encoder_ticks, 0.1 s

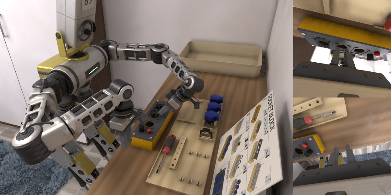R joints 89 62 -74 121 -83 103 64, 365 -242 131, 0 0 -100, -7 -100 0, 24. L joints 93 6 -101 57 -52 111 -131, 415 40 90, -64 4 -77, -7 -100 0, 16. Torso joints 319. Base. Camera 675 -836 707, -31 80 -51, 94 34 -4
3058,2751,1201,3425,1106,3216,2773,24,3104,2120,901,2693,1451,3305,561,16,319,0,0,2048

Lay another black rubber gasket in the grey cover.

3058,2751,1201,3425,1106,3216,2773,24,3097,2120,898,2691,1446,3300,558,15,319,0,0,2048
